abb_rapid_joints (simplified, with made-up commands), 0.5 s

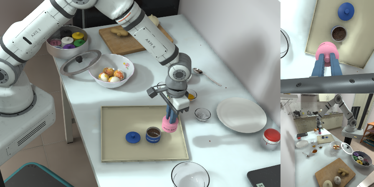R joints 61 36 99 0 45 -33, 333 -484 141, 0 0 -100, 46 89 0, 12. Torso joints 485. Base. Camera -519 -874 1086, 63 39 -67, 57 -82 7
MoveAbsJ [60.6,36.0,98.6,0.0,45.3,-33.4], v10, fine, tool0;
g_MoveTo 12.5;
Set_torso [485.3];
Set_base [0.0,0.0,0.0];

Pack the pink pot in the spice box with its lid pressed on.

MoveAbsJ [50.1,25.7,114.1,0.2,40.3,-23.2], v300, fine, tool0;
g_MoveTo 0.4;
Set_base [-0.2,0.0,0.0];
